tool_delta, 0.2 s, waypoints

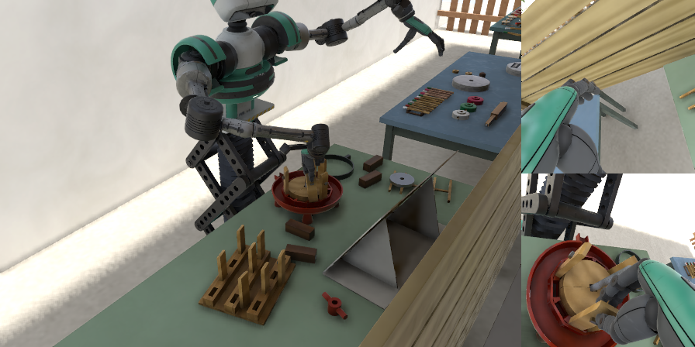R 135 769 1251, 9 100 5, -15 -3 99, 5, tips 15 35 124, 24 55 126, 6 56 125, -10 42 56, -22 42 51. L 558 503 1642, -1 100 0, -95 -1 31, 96, tips 15 32 111, 21 -125 111, 4 -125 113, -12 -126 108, -30 -122 88. Base. Camera 1695, -2 52 86, 100 3 0

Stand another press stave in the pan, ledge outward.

R502500501500500500495t503526490i497487495m499489494r500500500l500500500 L500500500t500500500i500500500m500500499r500499500l500500500 B500500500
